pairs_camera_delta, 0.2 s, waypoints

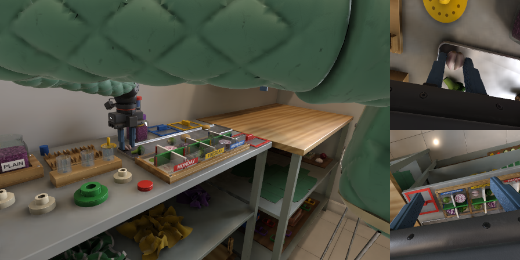R 235 -132 677, -6 96 29, -69 17 -71, 110. L -244 53 810, -6 96 28, 68 -17 71, 29. Base. Camera 1164, 6 -96 -29

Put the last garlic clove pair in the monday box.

R: position x=+0 y=+0 z=+1 rotation rx=+0.0 ry=+0.0 rz=+0.1 | L: position x=+0 y=-2 z=-1 rotation rx=+0.1 ry=+0.0 rz=+0.1 grip=-3 | base forward=+0 left=+0 turn_left=+0.0
